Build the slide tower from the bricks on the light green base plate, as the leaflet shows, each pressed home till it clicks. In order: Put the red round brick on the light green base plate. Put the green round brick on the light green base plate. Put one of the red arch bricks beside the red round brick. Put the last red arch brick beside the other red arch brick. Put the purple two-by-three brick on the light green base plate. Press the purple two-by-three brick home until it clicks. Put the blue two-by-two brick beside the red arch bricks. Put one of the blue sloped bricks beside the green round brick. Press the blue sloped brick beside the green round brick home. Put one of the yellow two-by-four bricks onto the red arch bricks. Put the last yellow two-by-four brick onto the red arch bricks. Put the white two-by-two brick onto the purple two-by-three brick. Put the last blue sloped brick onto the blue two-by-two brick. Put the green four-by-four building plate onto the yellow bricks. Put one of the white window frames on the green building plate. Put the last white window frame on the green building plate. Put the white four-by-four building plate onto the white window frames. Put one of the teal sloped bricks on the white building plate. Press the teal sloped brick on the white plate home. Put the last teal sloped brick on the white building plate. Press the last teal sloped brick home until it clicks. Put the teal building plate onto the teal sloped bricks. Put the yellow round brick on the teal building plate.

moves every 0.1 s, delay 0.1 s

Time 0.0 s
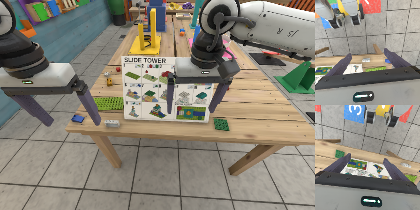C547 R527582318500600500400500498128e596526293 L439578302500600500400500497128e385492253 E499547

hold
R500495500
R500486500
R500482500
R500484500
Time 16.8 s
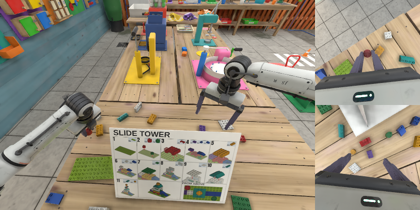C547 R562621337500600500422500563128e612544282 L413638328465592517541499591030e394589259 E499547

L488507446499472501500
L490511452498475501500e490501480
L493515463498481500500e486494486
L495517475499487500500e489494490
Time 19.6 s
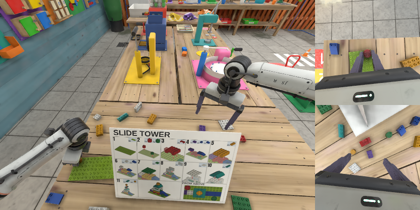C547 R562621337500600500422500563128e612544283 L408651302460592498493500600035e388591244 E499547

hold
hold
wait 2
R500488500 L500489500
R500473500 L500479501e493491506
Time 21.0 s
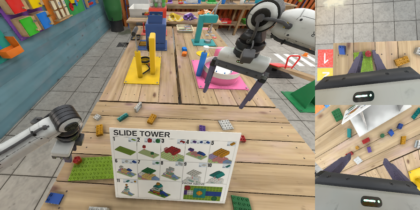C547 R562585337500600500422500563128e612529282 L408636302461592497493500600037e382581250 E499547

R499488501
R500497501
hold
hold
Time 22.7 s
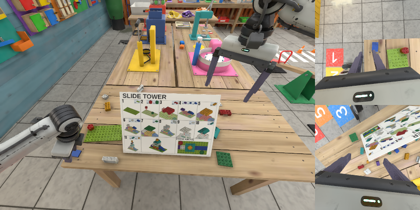C547 R562579338500600500422500563128e610527286 L408636302461592497493500600037e381581254 E499547

B445500500
B452500500
B460500500
B470500500
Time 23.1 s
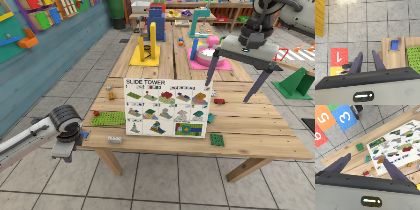C547 R562579338500600500422500563128e610527285 L408636302461592497493500600037e381581253 E499547

B481500500
B492500501
B502500506
B509500517
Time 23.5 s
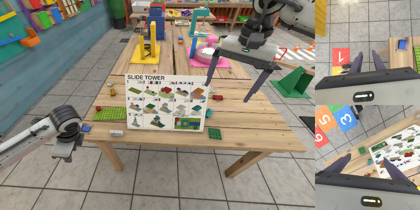C547 R562579338500600500422500563128e611527283 L408636302461592497493500600037e382581251 E499547

B515500530
L499501500 B520501543
R498500501 B525501553
L499501500 B529502562
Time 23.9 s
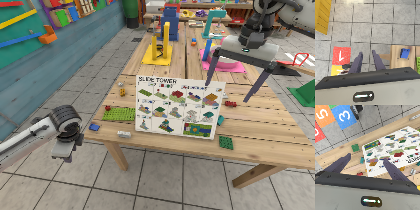C547 R562579338500600500422500563128e612527279 L407636302460592497493500600037e382581252 E499547

B532502568
B533502573
R499500500 L500500499 B534502575
B535503574
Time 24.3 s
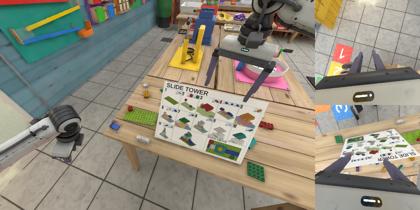C547 R561579338500600500422500563128e612527278 L407636301461592497493500600037e382581252 E499547

B534503570
B531502565
B527501558
B522501548
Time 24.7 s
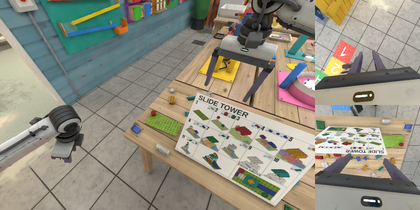C547 R561579338500600500422500563128e612527279 L408636301461592497493500600037e382581251 E499547

R501500499 B517501537
L500500500 B511501525
L501499501500500500500 B505500512
R502499499
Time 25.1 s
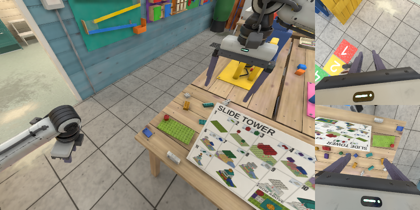C547 R561579337500600500422500563128e611527282 L408636301461592497493500600037e382581250 E499547

hold
hold
hold
hold
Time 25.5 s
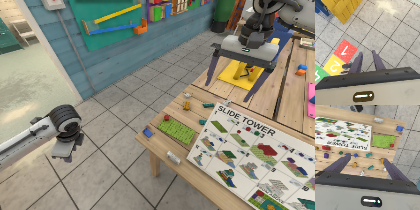C547 R562579338500600500422500563128e611527283 L408636302461592497493500600037e381581250 E499547

hold
E496501
E476503
E446506
E419510
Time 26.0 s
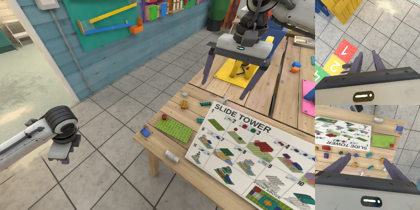C547 R556579341500600500419500558128e608527289 L404636297461592495488500599037e380581244 E496547

E407511
E418510
E446507
hold
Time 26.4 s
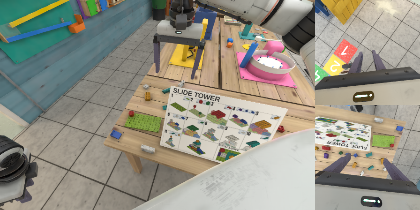C550 R512578354500600500403500525128e579526324 L386635258465592481453500588037e383580201 E475550

hold
hold
hold
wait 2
R510503509501510500460
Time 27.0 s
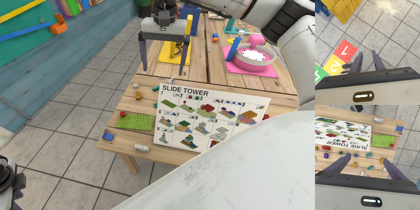C550 R504577355500600500402500520128e573526328 L384635252467592479448500585037e385580194 E471550

R522506519502522499460
R533512525503532499460
R540517526504537498500
R544520524504540497460
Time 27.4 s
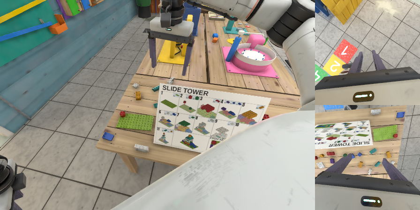C550 R513580361501600503412500548109e578527327 L384635252467592479448500585037e385580194 E471550

R545523520503540497460
R545526516502540496460
R546529511502540496471
R547532505502540496500
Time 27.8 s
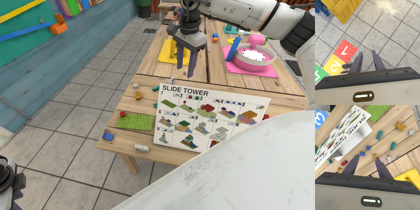C550 R533590371509600504455501589052e587531324 L384635252467592479448500585037e385580194 E471550

R547536500501540496500
R544540497500537496500e516510492
R541543494500534496500e515509491
R536546492500530497500e512512492
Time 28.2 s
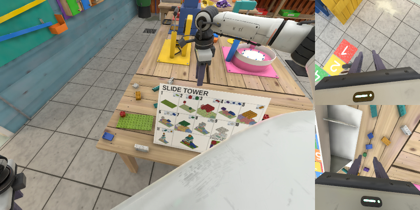C550 R553606371515599497514501599045e595537320 L384635252467592479448500585037e385580194 E471550

R531549491499525497500e508514494
R523549492499519498500e503512497
R516547494500513499500
R509541496500507499500
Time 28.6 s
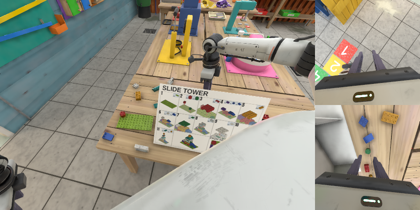C550 R567628368517598489551501586045e599542317 L384635252467592479448500585037e385580194 E471550

R504533498500503500500
R501523500
R500515500
R499507500500500500500
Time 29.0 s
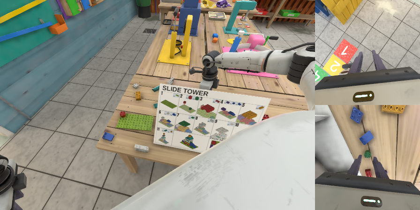C550 R570643367517598488557500582045e597547318 L384635252467592479448500585037e385580194 E471550

R500502500
hold
hold
hold
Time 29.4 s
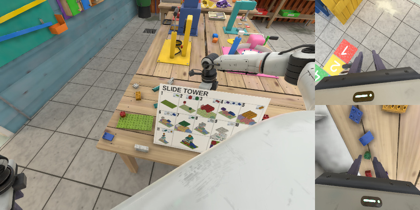C550 R569645367517598488557500582045e596548318 L384635252467592479448500585037e385580194 E471550

R501506500
R501513499
R501516499
R500515500
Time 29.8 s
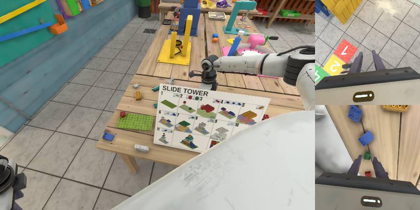C550 R570648366517598488557501582045e596549319 L384635252467592479448500585037e385580194 E471550

R500510500
R499504500
hold
hold
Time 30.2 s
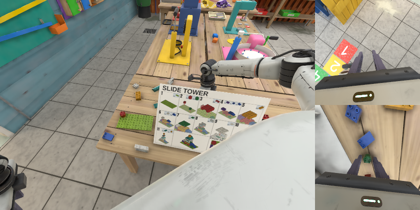C550 R570652366517598488557501582045e594551319 L384635252467592479448500585037e385580194 E471550

R501500500500500500460
R501500500500500500460
R500500500500500500460
hold
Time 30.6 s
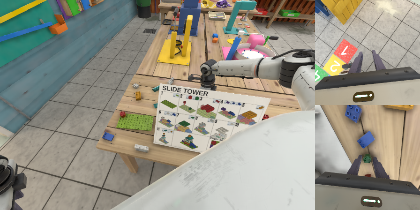C550 R570652366517598488557500582043e594551319 L384635252467592479448500585037e385580194 E471550

R500500500500500500467
hold
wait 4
R492489504
R482479508
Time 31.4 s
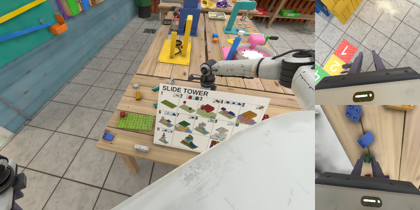C550 R570652366517598488557500582030e594551319 L384635252467592479448500585037e385580194 E471550

R467476514
R456477518
R449479519500499499500
R447482518501498500500
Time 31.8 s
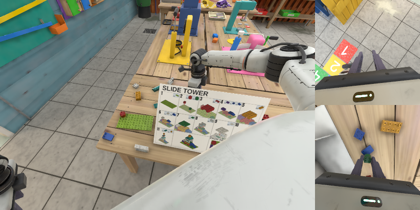C550 R554641373517598488557501582030e586549324 L384635252466592479448500585037e385580194 E471550

R446485515501497500500
R446487512500497500500
R444489508500496500500
R443490505501495500500
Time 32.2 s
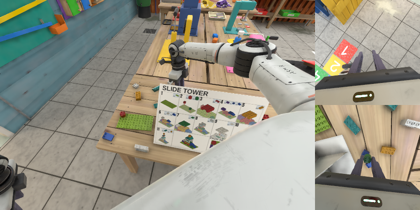C550 R530635379518598488553501585030e566549330 L384635252466592479448500585037e385580194 E471550

R443493499501494500500
R444496492500493500500
R446500484500492500500
R450503476501491500500
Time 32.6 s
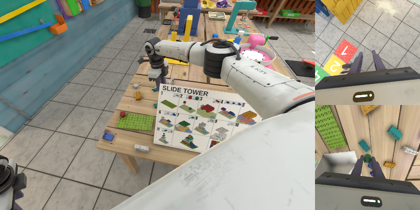C550 R505632377519598490545501589030e543550329 L384635252466592479448500585037e385580194 E471550

R457507466501490501500
R464510459500489501500e498501499
R474513453499488501500e503502501
R481514449499488500500e505503501
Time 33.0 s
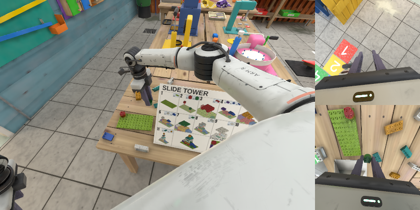C550 R487635361520598495530499596030e536550328 L384635252467592479448500585037e385580194 E471550

R490515450499489500500
R496516455499490500500
R500516464499493501500
R502515472499495500500
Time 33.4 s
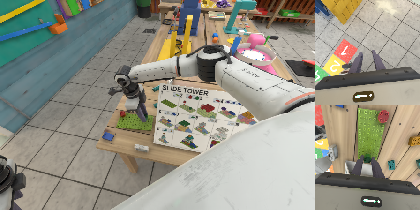C550 R483642341520598498513500599030e539552328 L384634252467592479448500585037e385580194 E471550

R501513485
R500511495
R500507499500500500500
R500502500
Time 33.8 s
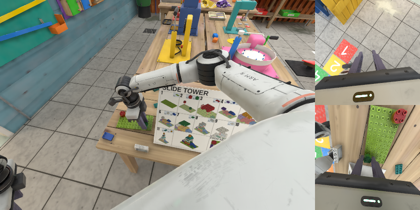C550 R484647335521598498511500599030e539555328 L384634252467592479448500585037e385580194 E471550

hold
hold
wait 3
R501502501
R501504501
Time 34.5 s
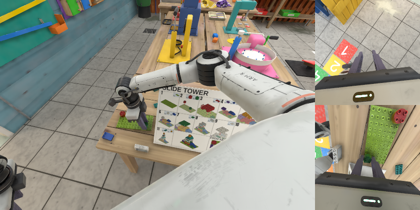C550 R483647335521598498510500599030e539555328 L384634252467592479448500585037e385580194 E471550

R501505500
R500505500
R501509499
R502512499
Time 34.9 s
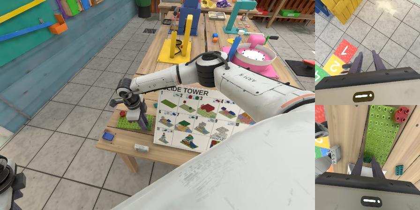C550 R484649335521598498510500599030e539556327 L384634252467592479448500585037e385580194 E471550

R503512498
hold
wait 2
R502505499
R501502499499500500510
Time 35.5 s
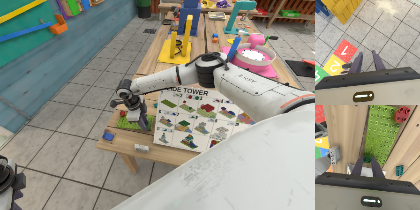C550 R484650336520598498510499599030e539557328 L384635252467592480448500585037e385580194 E471550

R501501500499500500507
hold
hold
R500500499
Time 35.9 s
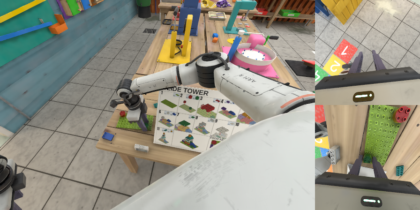C550 R484650335521598498510500599040e539557327 L384634252467592479448500585037e385580194 E471550

hold
hold
hold
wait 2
R499490501
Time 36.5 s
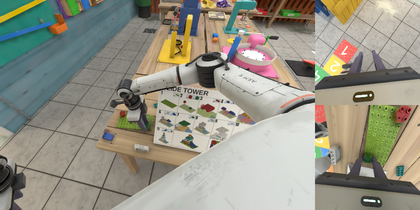C550 R484650335520598498510500599037e539557327 L384634252467592479448500585037e385580194 E471550

R499479504
R499473518500502500500
R500472534500505500539
R502472546500508500500
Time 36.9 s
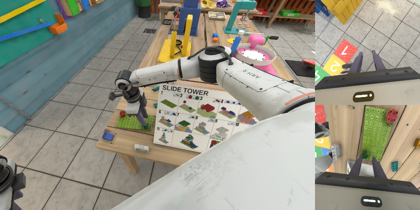C550 R484641341520598497513500599037e540553328 L384634252467592479448500585037e385580194 E471550

R506473551500510500500
R512475551500512500500
R520477549500514500500
R531479543501516499500
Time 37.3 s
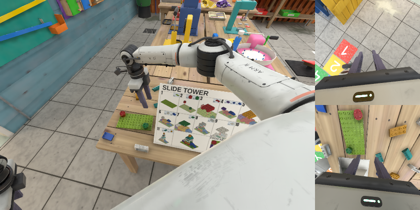C550 R488629362519598493529501596066e537548329 L384634252467592479448500585037e385580194 E471550

R542482535501517499500
R550487523501519500500
R555491512500520500500
R558496502500521500500
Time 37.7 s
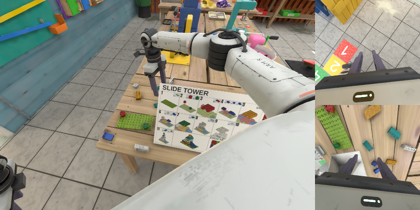C550 R507622375517598489554500584076e545544330 L384634252467592479448500585037e385580194 E471550

R559499495500522500500
R558502489500522500500
R557504486500523500500
R556505483499523499500
